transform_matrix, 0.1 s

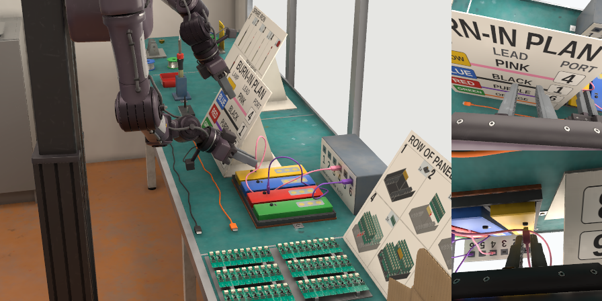R 383 68 67, 84 10 -53, -12 99 0, 11. L 340 237 205, 44 10 -89, 23 -97 0, 28. Base. Camera 146 -1762 917, 8 91 -41, 100 -10 -1
right matrix: -0.522 -0.118 0.845 0.383 -0.064 0.993 0.099 0.068 -0.850 -0.002 -0.526 0.067; gripper: 0.011
left matrix: 0.866 0.228 0.444 0.340 0.204 -0.974 0.102 0.237 0.456 0.002 -0.890 0.205; gripper: 0.028
base: 0.000 0.000 0.000

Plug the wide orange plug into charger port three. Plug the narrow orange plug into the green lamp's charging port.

right matrix: -0.524 -0.118 0.843 0.383 -0.065 0.993 0.099 0.068 -0.849 -0.003 -0.528 0.059; gripper: 0.000
left matrix: 0.866 0.228 0.444 0.340 0.204 -0.974 0.102 0.238 0.456 0.003 -0.890 0.205
